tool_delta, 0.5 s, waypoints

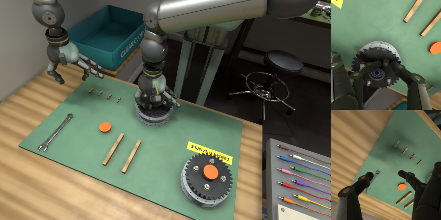R -293 481 533, 0 100 0, 94 0 35, 58, tips 0 -39 145, 23 103 129, 0 37 146, -23 101 131. L -2 521 470, 0 100 0, -99 0 -16, 20, tips 0 20 145, 23 -101 131, 0 -18 147, -23 -100 132. Base. Camera 626, 8 76 65, 99 -10 0

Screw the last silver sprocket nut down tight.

R500500500500500500499t500500500i500500500m500500500r500502498 L500500504500500463490t500495498i500500500m500508497r500499499 B500500500
